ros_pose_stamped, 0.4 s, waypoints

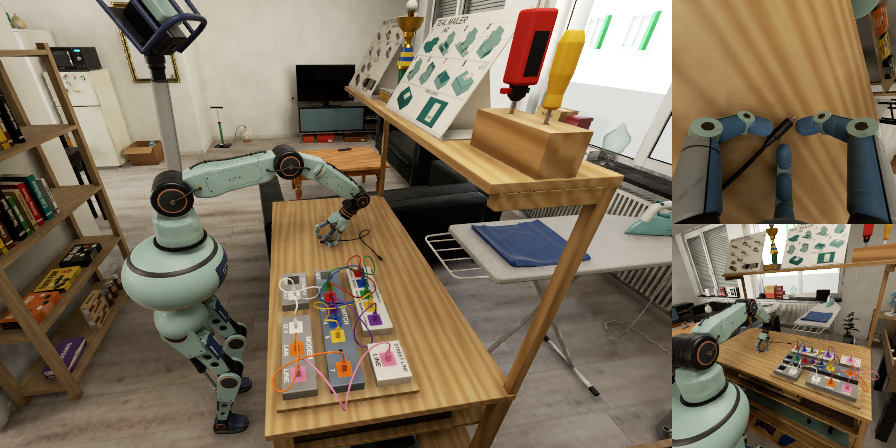R 482 169 830, -60 1 -80, -39 87 30, 29, tips 0 -22 132, 20 11 133, -20 11 133. Base. Camera 358 -978 1580, 13 86 -50, 99 -15 0
pose: {position: {x: 0.4824, y: 0.1690, z: 0.8298}, orientation: {x: 0.239, y: -0.918, z: -0.083, w: 0.305}}
gripper: {position: 0.0291}
thumb: {thumb_x: 0.0000, thumb_y: -0.0220, thumb_z: 0.1321}
index: {index_x: 0.0196, index_y: 0.0115, index_z: 0.1328}
middle: {middle_x: -0.0198, middle_y: 0.0114, middle_z: 0.1327}
base: {forward: 0.0000, left: 0.0000, turn_left: 0.000}

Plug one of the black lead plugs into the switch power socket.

pose: {position: {x: 0.4822, y: 0.1694, z: 0.8274}, orientation: {x: 0.240, y: -0.917, z: -0.085, w: 0.306}}
gripper: {position: 0.0254}
thumb: {thumb_x: 0.0000, thumb_y: -0.0195, thumb_z: 0.1332}
index: {index_x: 0.0166, index_y: 0.0094, index_z: 0.1328}
middle: {middle_x: -0.0169, middle_y: 0.0097, middle_z: 0.1327}
base: {forward: 0.0000, left: -0.0001, turn_left: 0.000}
